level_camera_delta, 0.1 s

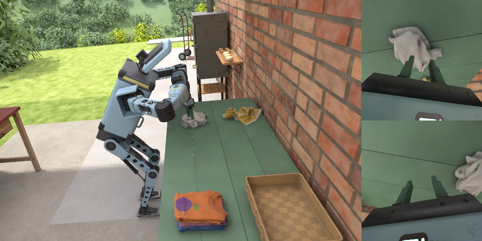R -2 765 1576, 15 98 -8, -36 13 92, 48. L -25 805 1852, 27 96 1, 36 -11 93, 38. Base. Camera 1717, -4 45 89, 100 9 0

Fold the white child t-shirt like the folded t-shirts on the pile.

R500500500 L482523479496485498500 B500500500
